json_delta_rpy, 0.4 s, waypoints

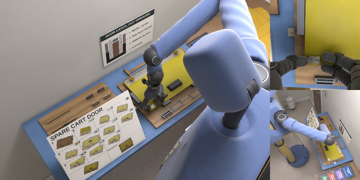R 480 -350 30, 0 0 -100, -25 -97 0, 30, tips 0 -27 159, 15 25 160, -15 26 160. Base. Camera 17 407 1402, 36 -46 -81, -79 -62 1

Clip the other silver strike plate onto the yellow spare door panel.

{"arm": {"position": {"x": -0.2, "y": -0.8, "z": -0.8}, "rotation": {"roll": -0.1, "pitch": 0.2, "yaw": 0.0}, "grip": 0.15, "thumb": {"thumb_x": 0.0, "thumb_y": 4.5, "thumb_z": 0.0}, "index": {"index_x": 0.0, "index_y": -4.5, "index_z": 0.0}, "middle": {"middle_x": 0.0, "middle_y": -4.5, "middle_z": 0.0}}}
